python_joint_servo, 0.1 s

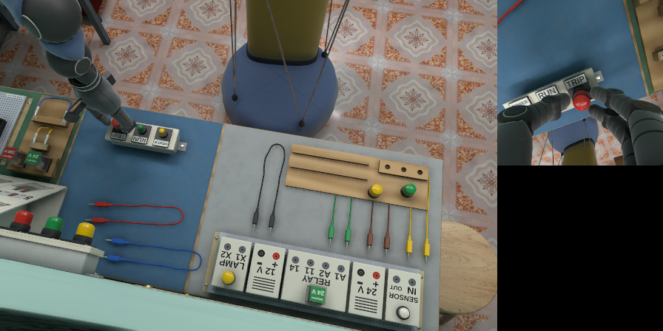R joints 129 60 -131 124 -75 11 -90, 606 -404 86, 0 0 -100, -52 -85 0, 27, tips 0 -26 177, 15 24 178, -15 24 178. Torso joints 572. Base. Camera 1008 -26 949, -34 -5 -94, -9 100 -2
arm.servo_j([2.250, 1.047, -2.292, 2.164, -1.305, 0.199, -1.567])
arm.gripper.move(0.027)
arm.move_thumb(0.000, -0.026, 0.177)
arm.move_index(0.015, 0.024, 0.178)
arm.move_middle(-0.015, 0.024, 0.178)
torso.move(0.572)
base.move(0.000, 0.000, 0.000)

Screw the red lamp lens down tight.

arm.servo_j([2.263, 1.044, -2.309, 2.167, -1.296, 0.201, -1.984])
arm.move_thumb(0.000, -0.025, 0.177)
